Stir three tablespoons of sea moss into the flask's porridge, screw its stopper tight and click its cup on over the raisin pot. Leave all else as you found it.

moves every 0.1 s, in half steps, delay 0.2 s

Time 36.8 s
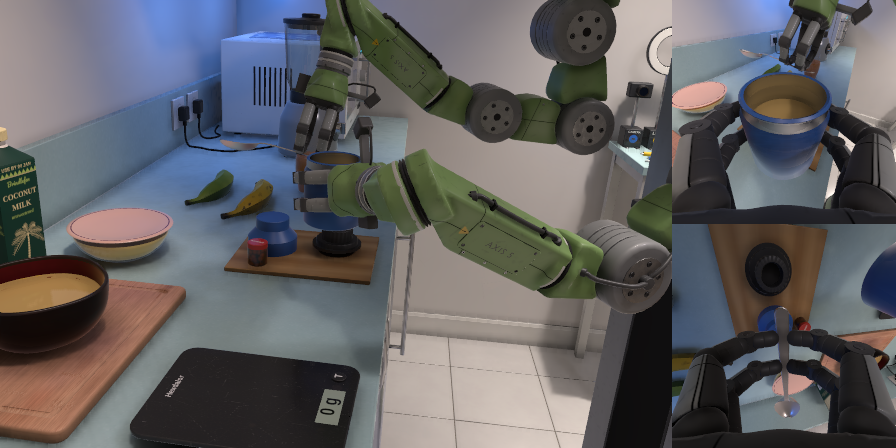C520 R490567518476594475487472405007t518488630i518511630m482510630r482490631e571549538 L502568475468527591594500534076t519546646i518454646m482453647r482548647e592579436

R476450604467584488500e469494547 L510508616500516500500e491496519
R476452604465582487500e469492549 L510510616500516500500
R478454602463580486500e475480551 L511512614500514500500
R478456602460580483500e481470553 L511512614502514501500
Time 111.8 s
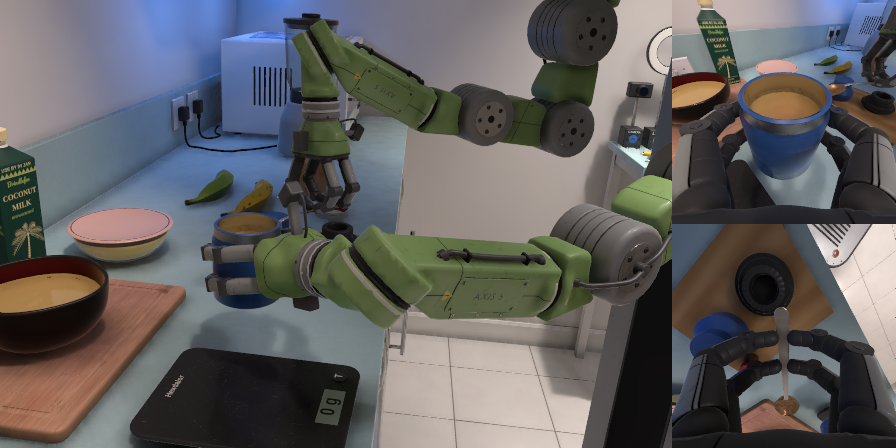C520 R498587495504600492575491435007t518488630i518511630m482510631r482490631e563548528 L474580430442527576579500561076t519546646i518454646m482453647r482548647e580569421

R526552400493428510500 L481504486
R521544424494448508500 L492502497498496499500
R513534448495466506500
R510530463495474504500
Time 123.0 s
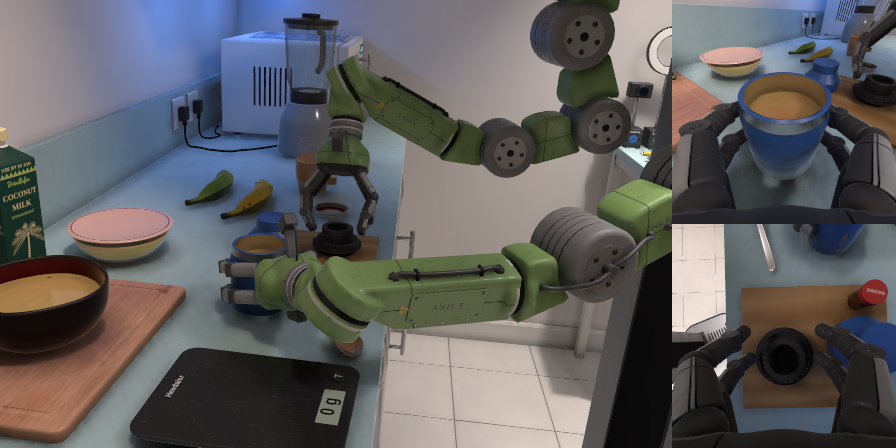C520 R503596508493589455401500514071t519456647i518542647m482543647r482457647e580566541 L476598462455527585588500547076t519546647i518454646m482453647r482548647e578573431

Rt500501500i500502500m500501500
Rr500496500
R503498502
hold
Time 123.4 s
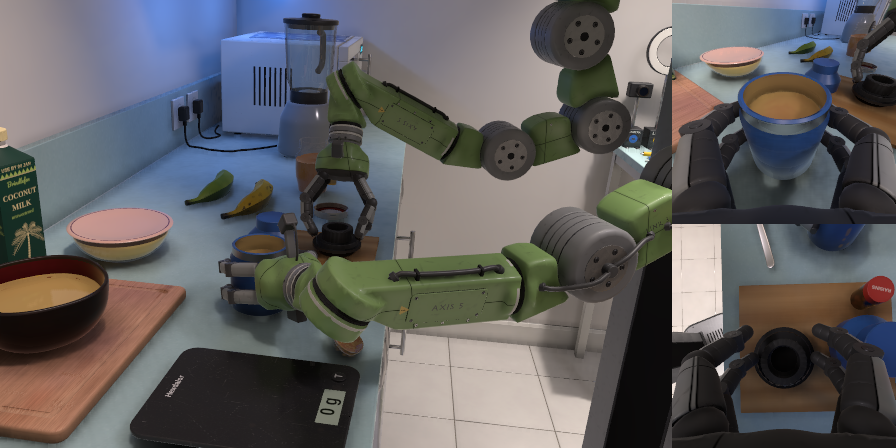C520 R503597507493589455401500514066t519458647i518540647m482541647r482460647e580567541 L476598462455527585588500547076t519546647i518454646m482453647r482548647e578573431

hold
Rt500501500i500499500m500499500r500501500
Rt500507500i500493500m500493500r500507500
Rt500512500i500488500m500488500r500512500
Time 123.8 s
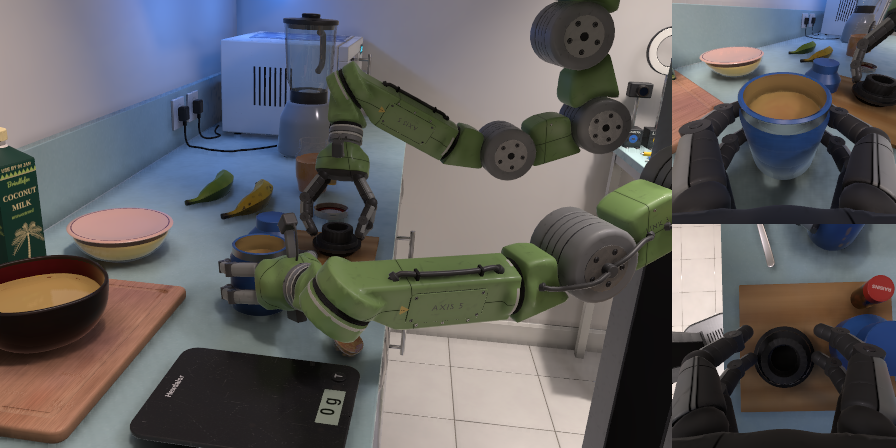C520 R503597508493589455401500514067t519458647i518541647m482542647r482458647e580567541 L476598462455527585588500547076t519546647i518454646m482453647r482548647e578573431

Rt500512500i500488500m500488500r500512500
Rt500505499i500493499m500492499r500508499
Rt500510496i500483495m500478494r500522494
Rt500518493i500473489m500465488r500535488
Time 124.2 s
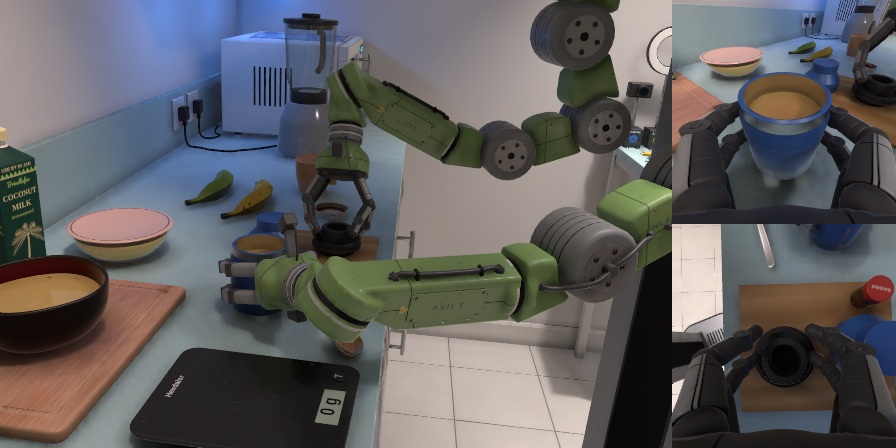C520 R503597508493589455401500514043t519471647i518529646m482536647r482464647e580567541 L476598462455527585588500547076t519546647i518454646m482453647r482548647e578573431

Rt500515495i500477492
Rt500506498i500491497m500468490r500532490
Rt500486505i500521508m500491499r500509499
Rt500485506m500489499r500511499
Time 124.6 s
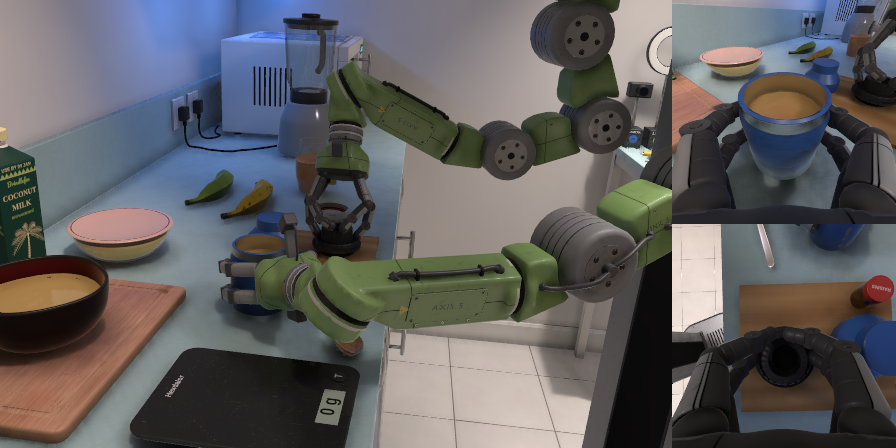C520 R503597508493589455401500514003t519487641i518505638m482536647r482464647e580567541 L476598462455527585588500547076t519546647i518454646m482453647r482548647e578573431

Rm500488499r500512499
Rm500486498r500514498
R503498500m500485498r500515498
R499482494500498500500m500483497r500517498
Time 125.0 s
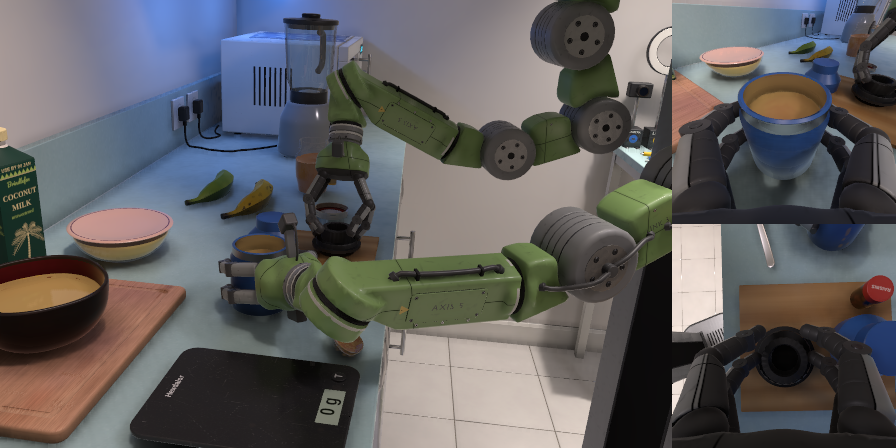C520 R503597508493589455401500514038t519472647i518527646m482536648r482464647e580567541 L476598462455527585588500547076t519546647i518454646m482453647r482548647e578573431

R493456485500496500500m500481497r500518497
R485436469500494500500m500480496r500520496
R475424452500492500500m500479496r500521496
R466424441502488501500m500477495r500523495
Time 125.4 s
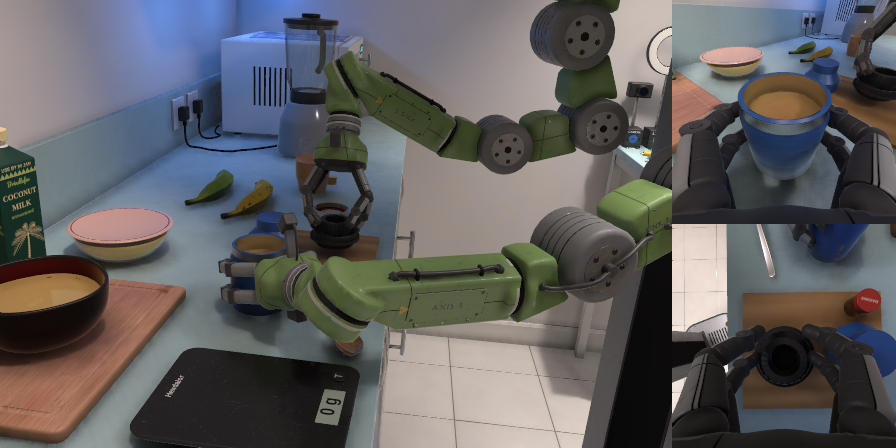C520 R502591505494589455401500512040t519472647i518528646m482536648r482464648e578564540 L476598462455527585588500547076t519546647i518454646m482453647r482548647e578573431

R464434434502488501500m500476494r500524494e432456471 Le498496499
R462444430499490502500m500475494r500526494
R460450429499490502500m500473493r500527493
R460460429499490502500m500472492r500528492
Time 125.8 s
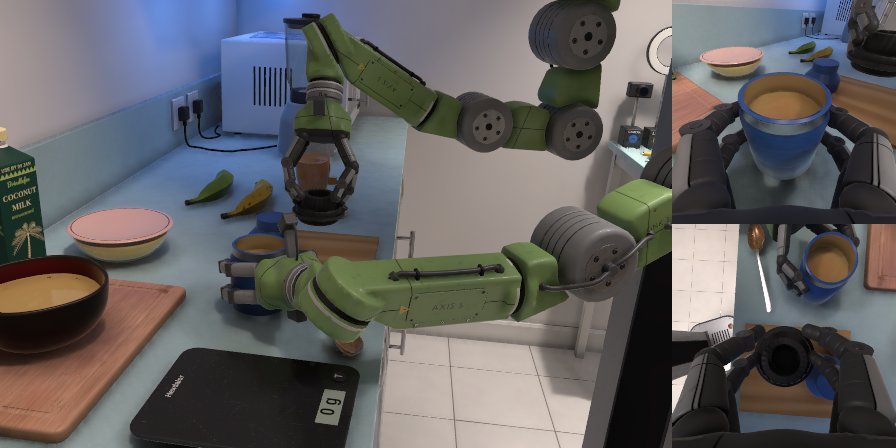C520 R494576491498589455400500504040t519472647i518528646m482536648r482464648e566553535 L476598462455527585588500547076t519546647i518454646m482453647r482548647e578573431

R460468426499492502500m500470492r500530492 L504498501
R458478422499494502500m500469491r500531491
R456486421499496502500m500468490r500532490
R462500430m500467489r500534489
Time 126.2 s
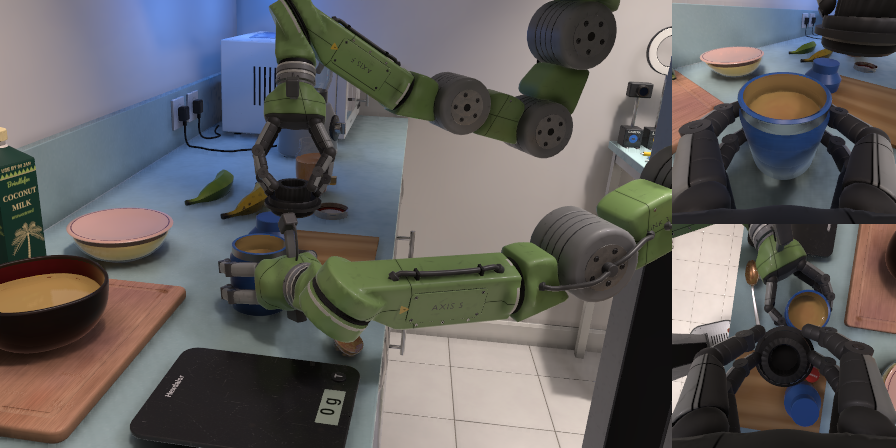C520 R485568475502589455400501496040t519472647i518528646m482536648r482464648e553544526 L476598462455527585588500547076t519546647i518454646m482453647r482548647e578573431

R472512447498500503500m500465488r500535488
R482520467m500464488r500536488
R492520484m500463487r500537487
R498514496m500462486r500539486
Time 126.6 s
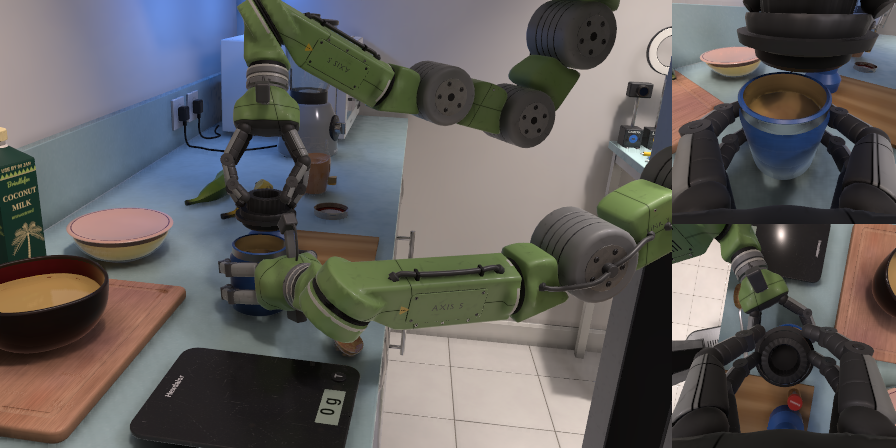C520 R477569460503589455400501494040t519472647i518528646m482536648r482464648e543538517 L476598462455527585588500547076t519546647i518454646m482453647r482548647e578573431

Rm500461485r500540485
R502500501m500460485
Rm500459484r500541484
Rm500458484r500542484
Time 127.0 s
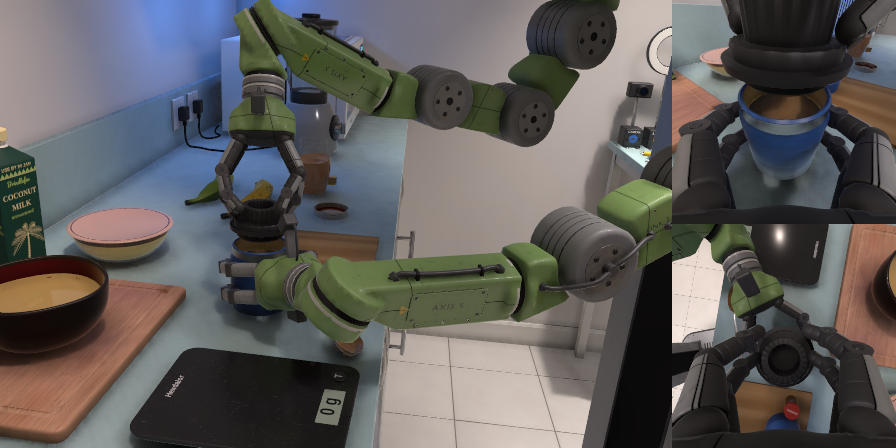C520 R476572459502589454400500495040t519472647i518528646m482536648r482464648e543540516 L476598462455527585588500547076t519546647i518454646m482453647r482548647e578573431

Rm500457484r500543484
Rm500456483r500544483
hold
hold
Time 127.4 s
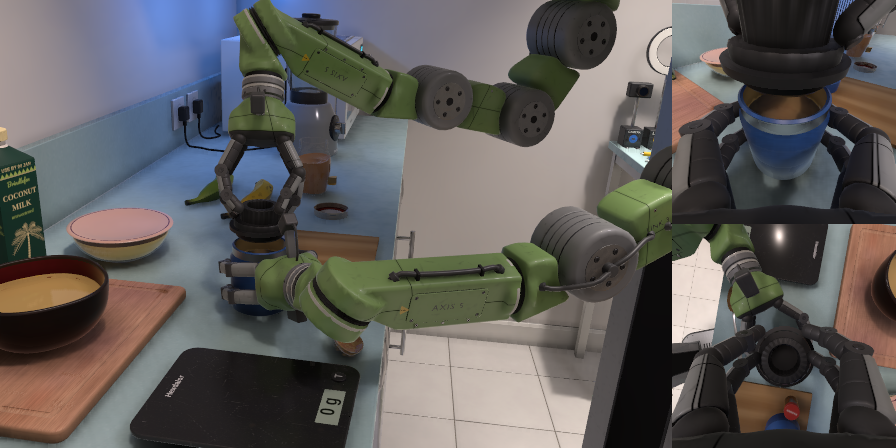C520 R476572459502589454400500495040t519472647i518528646m482536648r482464648e543540516 L476598462455527585588500547076t519546647i518454646m482453647r482548647e578573431

R504498505
hold
hold
hold
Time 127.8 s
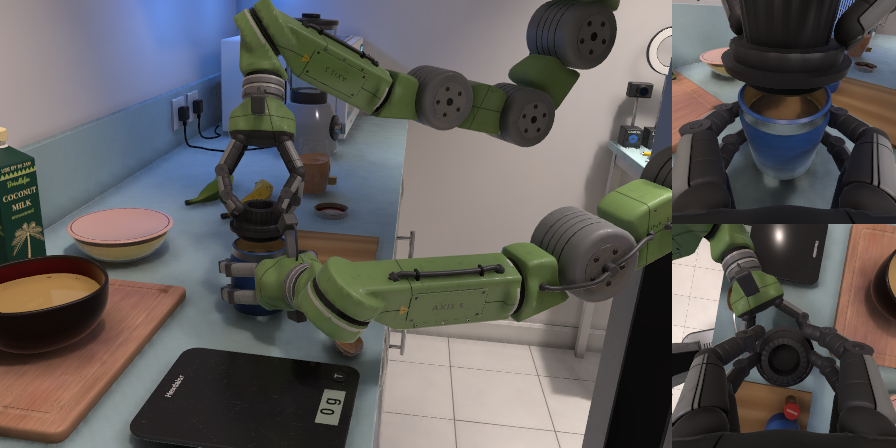C520 R476572459502589454400500495040t519472647i518528646m482536648r482464648e543540516 L476598462455527585588500547076t519546647i518454646m482453647r482548647e578573431

R503504500
R501510498
R501516498
R503516500
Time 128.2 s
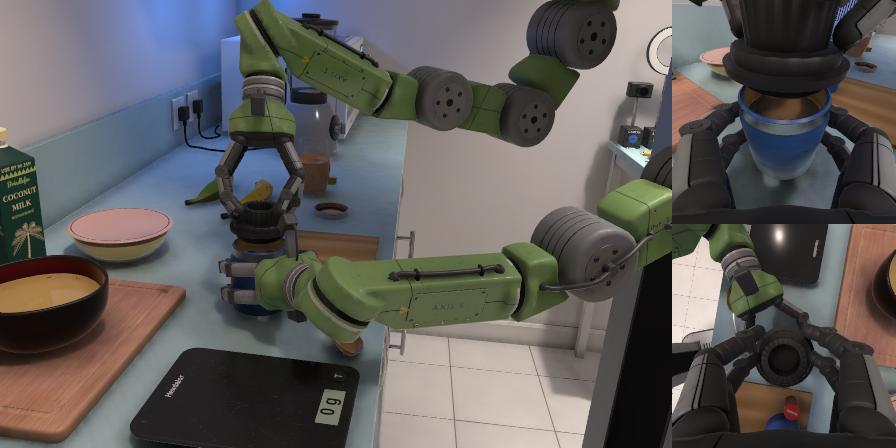C520 R476573459502589454400500495040t519472647i518528646m482536648r482464648e543541516 L476598462455527585588500547076t519546647i518454646m482453647r482548647e578573431

R503512502
R503508502
R503506502
hold
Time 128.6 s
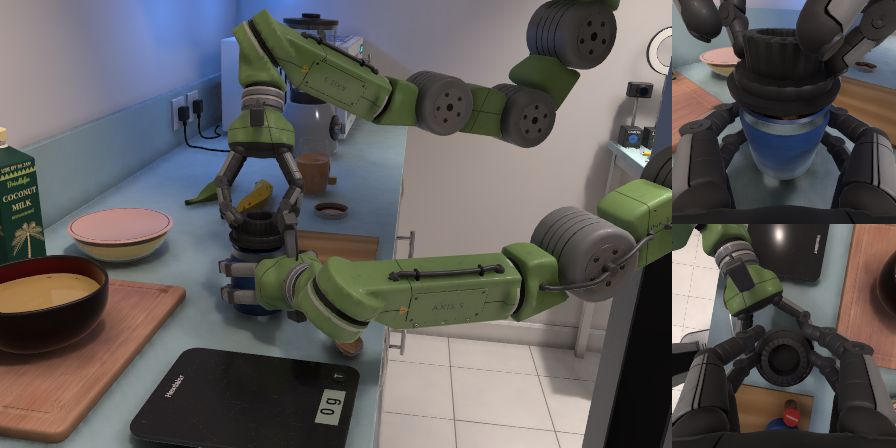C520 R476576459502589454400500495040t519472647i518528646m482536648r482464648e543542516 L476598462455527585588500547076t519546647i518454646m482453647r482548647e578573431

R502504501
hold
hold
R503500502t500497500i500503500m500465485r500538485
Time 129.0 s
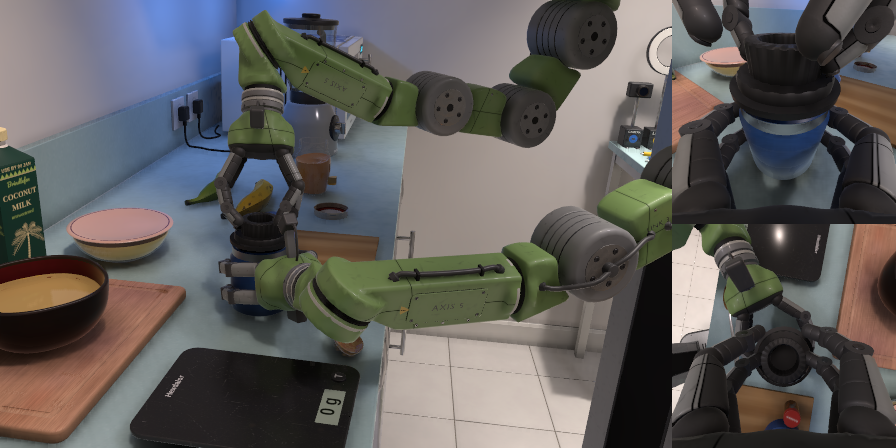C520 R476576459502589454400500495040t519472647i518528646m482530647r482468647e543543516 L476598462455527585588500547076t519546647i518454646m482453647r482547647e578573431

R503498500t500491500i500509501m500470488r500532488
Rt500490500i500511500m500474489r500529489
Ri500508500m500475490r500528489
Rm500477491r500527490
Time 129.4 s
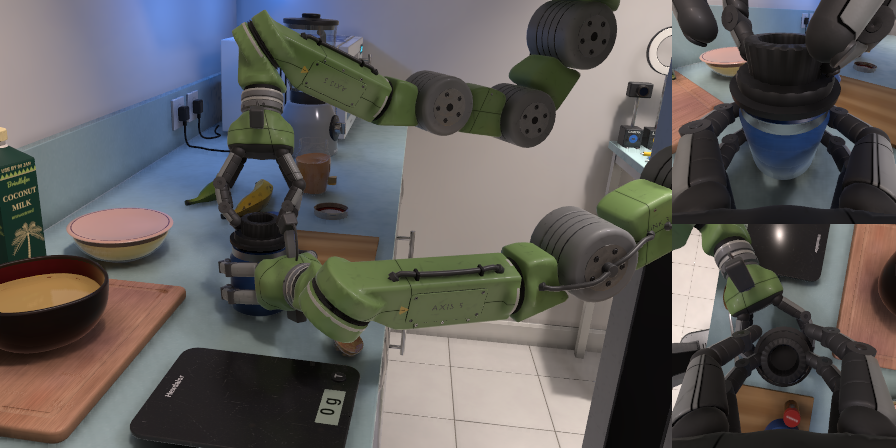C520 R476576459502589455400500495055t519464647i518535647m482530646r482468647e543542516 L476598462455527585588500547076t519546647i518454646m482453647r482547647e578573431

Rm500478492r500526491
R502496501502496501500m500480493r500524492e491500496 Le496496499
R503496502509474501500m500481494r500523492e477482488
R505498504515450503500m500483495r500522493
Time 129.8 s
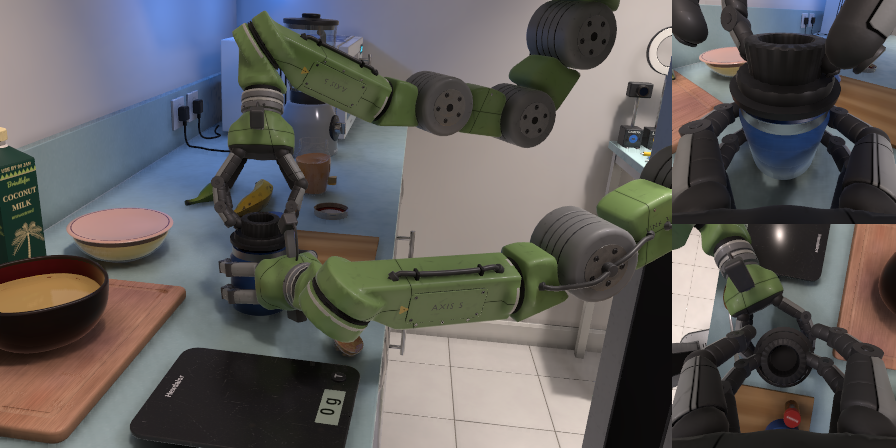C520 R476576459503589455400500494061t519462647i518539647m482530645r482468646e543543516 L476598462455527585588500547076t519546647i518454646m482453647r482548647e578573431

R505502506520432507500m500484496r500521494
R506502509522420511500m500486496r500520494
R505504514524414515500m500488497r500520495
R505504511520414517500m500490498r500518495
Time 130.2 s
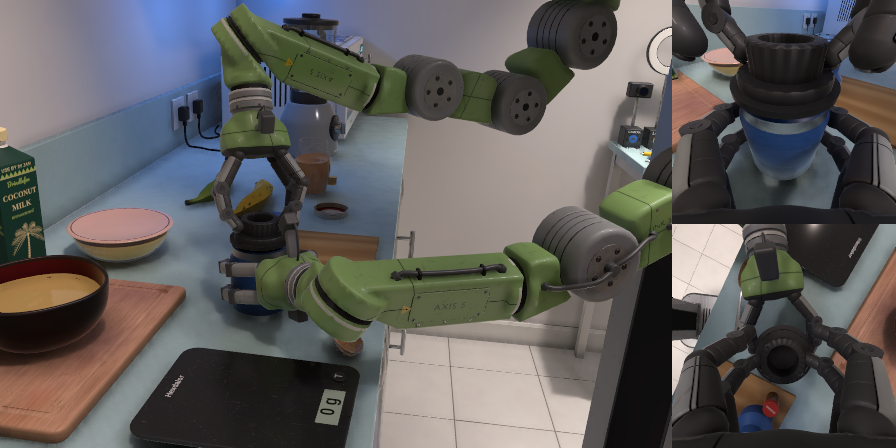C520 R477577459515594469410500457061t519462647i518539647m482530645r482467646e537536512 L476598462454527584588500548076t519546647i518454646m482453647r482547647e579573432

R504502508518412520500m500492499r500517496
R505502504514412522500m500494500r500512497
R504504501510414524500m500497501r500508499
R504504501505414524500m500501501r500502500e519536487 L502500501498502499500
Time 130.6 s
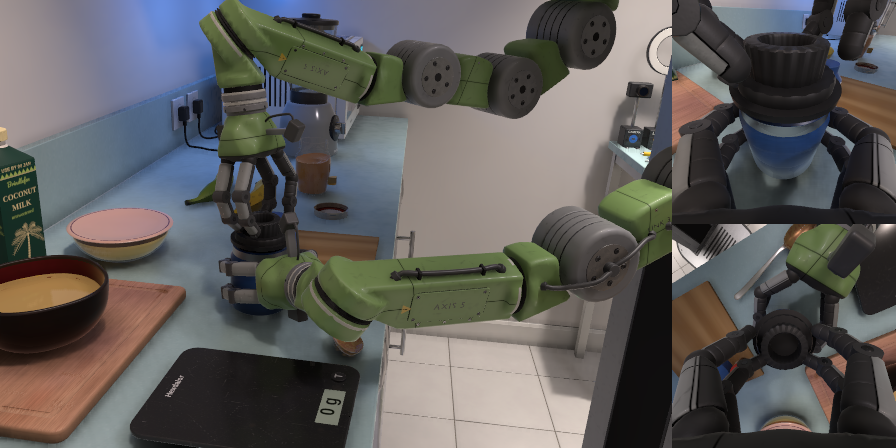C520 R476578462512599494461499408061t519462647i518539647m482527644r482476644e535531503 L476598462454527585588501548076t519546647i518454646m482453647r482548647e579573432

R504500501503412517500m500503501r500500501
R504500501501412508500m500505501r500497501
R503500502500410503500m500507501r500495501
R503498502499412502500m500508501r500494501e500498500 Le497510498
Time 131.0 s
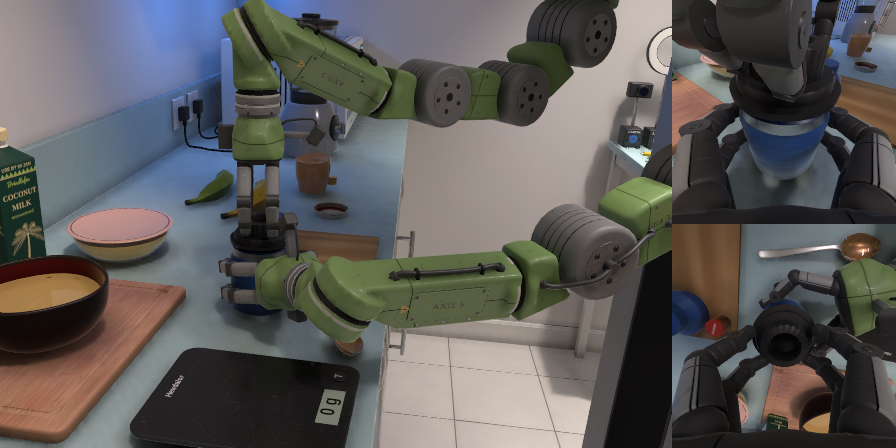C520 R476578462501600500526500403061t519462647i518539647m482530646r482473645e539538501 L476598462455527585588501547076t519546647i518454646m482453647r482548647e578572431

R503498502500414500500m500507500r500492501
R505498504500414500500r500492501 L504498501
R503498502500412500500r500494501e498500499
R505500504500412500500m500501500r500496500
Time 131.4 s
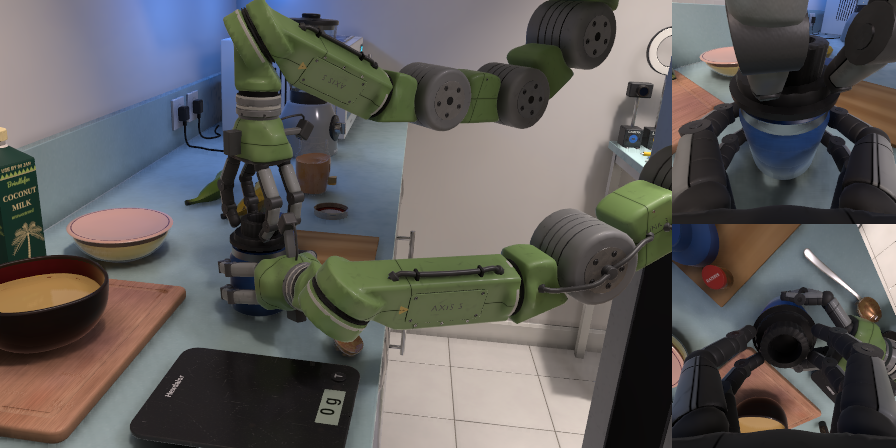C520 R475578462500600500575500434061t519462647i518539647m482537646r482466646e539538501 L476598462455528585588500547076t519546647i518454646m482453647r482548647e578574431

R505498504500412500500e498502499
R503498502499414502500e498498499
R503496502499414502500 Le497502498
R505498504500412500500e497498500
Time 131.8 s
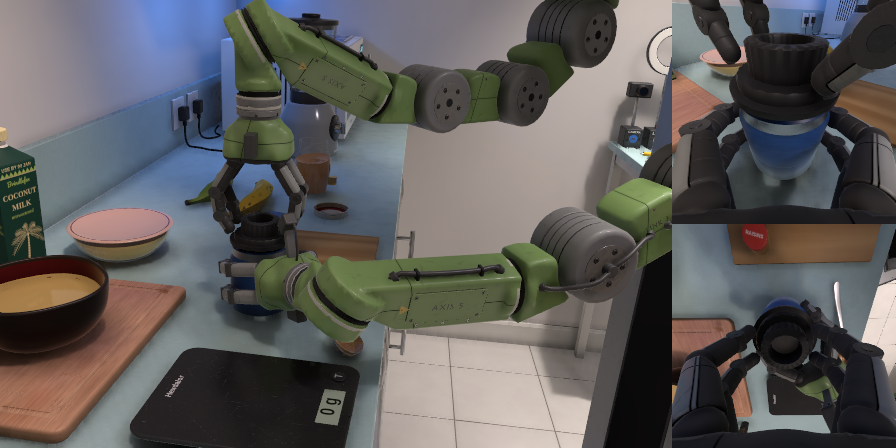C520 R475578462500600500600500495061t519461647i518539647m482539646r482461646e538538501 L476598462455528585588500547076t519546647i518454646m482453647r482548647e578573431

R505500504500412500500e497492500 Le496504499
R503496502500416500500
R505500504500432500500
R503496502499450502500
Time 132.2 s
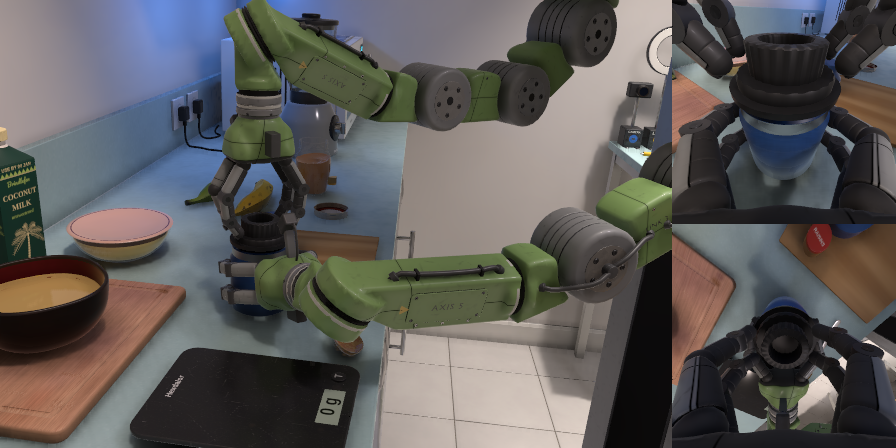C520 R476578462500600500582500558061t519461647i518539647m482539646r482461646e539538501 L476598462455528585588501547076t519546647i518454646m482453647r482547647e578573431

R503498502499474502500
R503498502500492500500
hold
hold
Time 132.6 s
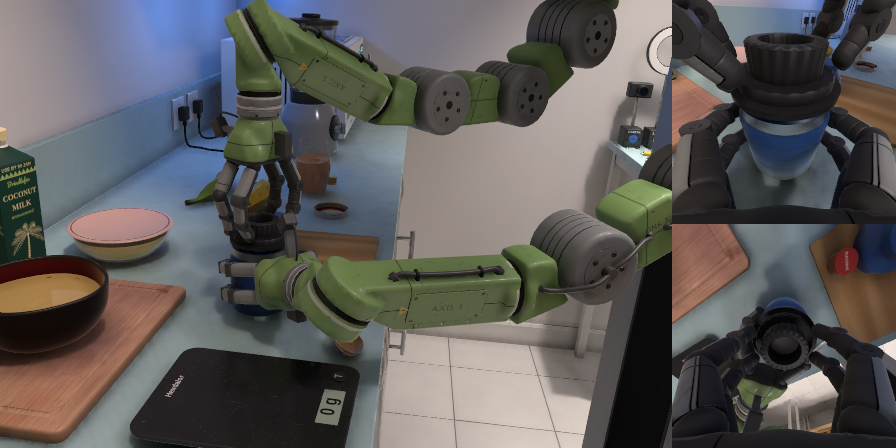C520 R475578462500600500560500580061t519461647i518539647m482539646r482461646e538539501 L476598462455528585588501547076t519546647i518454646m482453647r482548647e578574431

Rt500503500i500497500m500497500r500503500
Rt500509500i500492500m500492500r500508500
Rt500512500i500488500m500488500r500512500
Rt500512500i500488500m500488500r500512500
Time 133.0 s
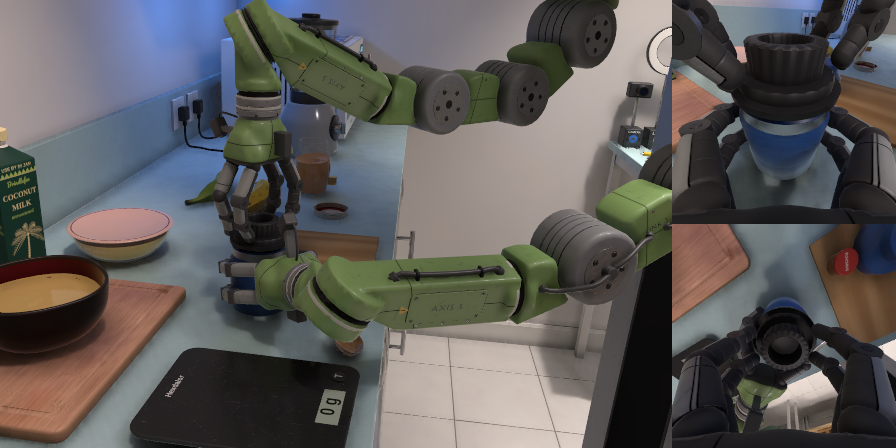C520 R475578462500600500560500580058t519463647i518537647m482537646r482462646e538539501 L476598462455528585588500547076t519546647i518454646m482453647r482548647e578574431

Rt500506500i500489500m500489500r500511500
Rt500505500i500499500m500501500r500499500
Rt500510497i500486496m500485496r500515496
Rt500520492i500472489m500470489r500529489
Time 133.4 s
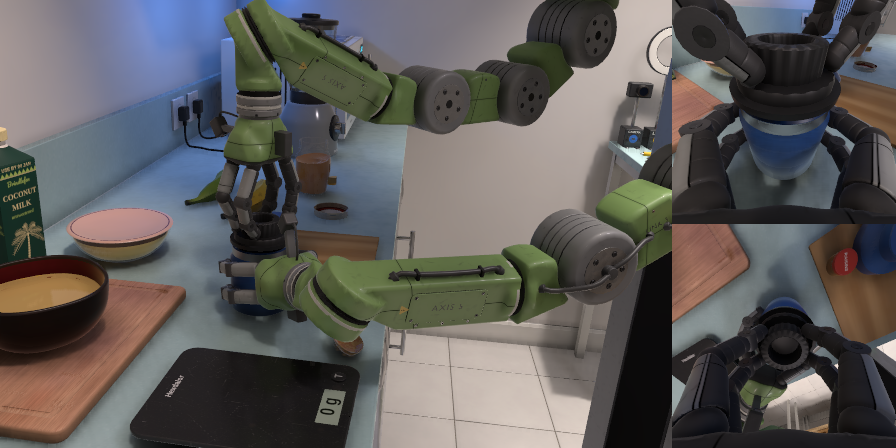C520 R475578462500600500560500580037t519475647i518527647m482530647r482472647e538539501 L476598462455528585588501547076t519546647i518454646m482453647r482548647e578574431

hold
Rt500516493i500474490m500473490r500526490
R506496502t499515494i500475491r500525491
Ri500476491m500474491
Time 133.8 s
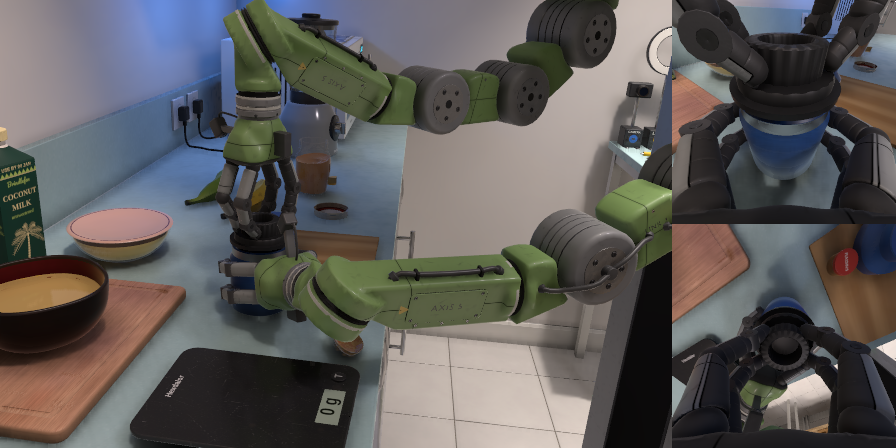C520 R475578462500600500560500580032t519478646i518525646m482528646r482474646e538539501 L476598462455528585588501547076t519546647i518454646m482453647r482548647e578574431

hold
hold
hold
hold
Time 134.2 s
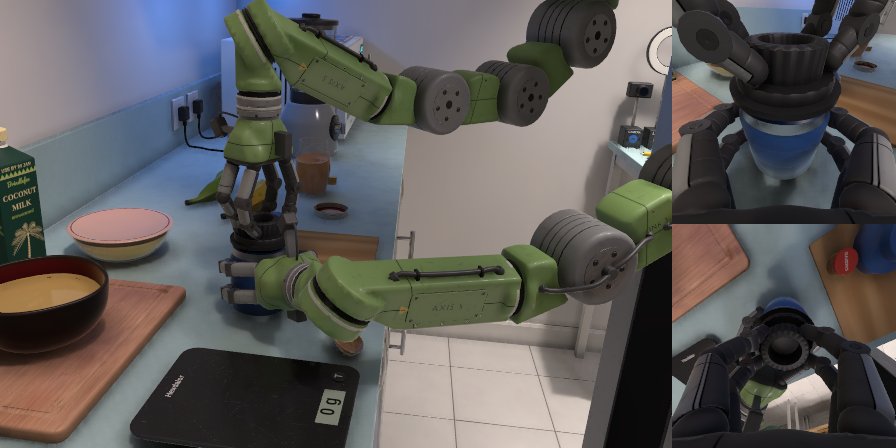C520 R475578462500600500560500580032t519478646i518525646m482528646r482474646e538539501 L476598462455528585588501547076t519546647i518454646m482453647r482548647e578574431

hold
hold
R503496502500508500500t500516494i500475490m500473490r500526490
R503498502500544500500
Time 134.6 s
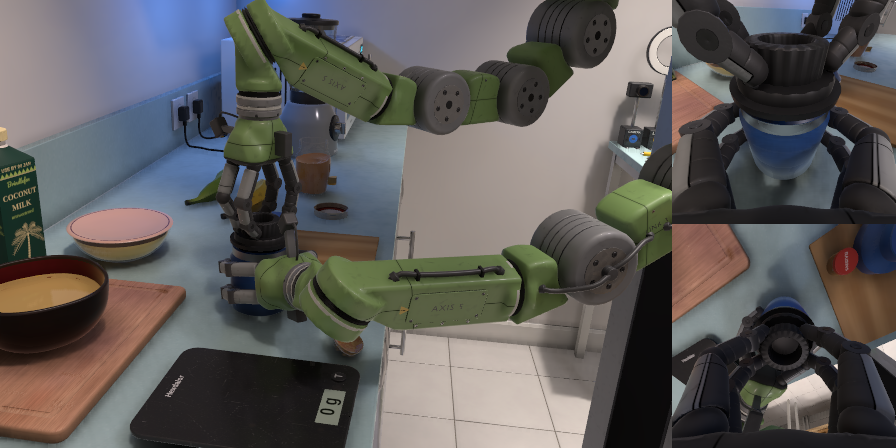C520 R475578462500600500560500580032t519477646i518525646m482528646r482474646e538539501 L476598462455528585588501547076t519546647i518454646m482453647r482548647e579574431

R505498504500584500500t500517493i500473489m500471489r500528489
R506498502500604500500t499520492i500470487m500468487r500531487
R504498501500606500500t499518493i500472489m500470488r500529488
R504498501502604501500t499517494i500473490m500471490r500528490
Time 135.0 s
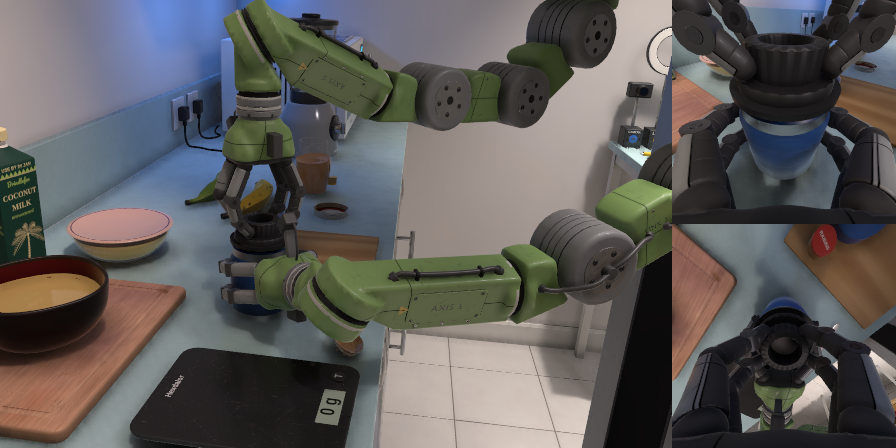C520 R476579462500600500588500547031t519478646i518525646m482528646r482474646e539538502 L476598462455528585588501547076t519546647i518454646m482453647r482548647e578574431

R503498500502606501500t500519492i500470487m500468487r500531487
R503498500500606500500t500522491i500467485m500464485r500534485
R502498501499606502500t500523490i500465484m500463484r500536484 Lt499470494i501548486m501548486r501451486
R502498501499606502500
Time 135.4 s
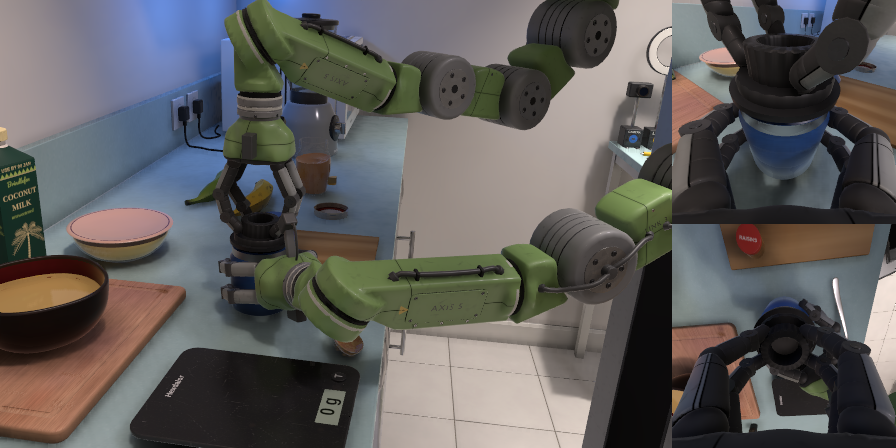C520 R476579463500600501595500469031t519478646i518525646m482528646r482474646e540533502 L476598462455527585588500547076t519546647i518454646m482453647r482548647e578574431

R502498501500606500500e497482500 Li501548486m501548487r501451487
R500498500500606500500e496492499
R500498500500606500500e498498499
R502498501500606500500t499522491i500466485m500464484r500535484e496498499
